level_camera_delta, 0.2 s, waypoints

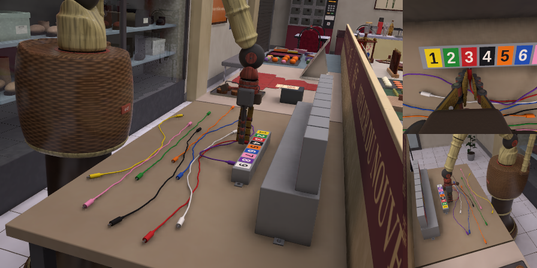R 171 446 1234, -1 100 0, -31 0 -95, 10. Base. Camera 486, 2 34 94, 100 -7 0

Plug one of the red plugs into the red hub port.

R518495494500500499490 B500499500
